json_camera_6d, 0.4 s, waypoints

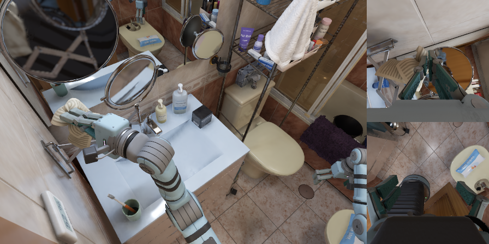R 648 269 1015, -3 61 79, 99 13 -7, 120. L -260 -10 539, -88 -34 32, 12 -82 -55, 2. Camera 1835, 3 -61 -79
{"right": {"position": [0.648, 0.269, 1.015], "rotation": [0.144, -0.780, 0.609, 0.989, 0.131, -0.066], "gripper": 0.120}, "left": {"position": [-0.260, -0.010, 0.539], "rotation": [-0.451, 0.452, -0.770, 0.119, -0.824, -0.553], "gripper": 0.002}}

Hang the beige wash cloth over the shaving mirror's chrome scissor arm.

{"right": {"position": [0.648, 0.269, 1.015], "rotation": [0.144, -0.779, 0.610, 0.989, 0.132, -0.065], "gripper": 0.120}, "left": {"position": [-0.300, -0.053, 0.556], "rotation": [-0.437, 0.683, -0.586, 0.073, -0.622, -0.779], "gripper": 0.000}}
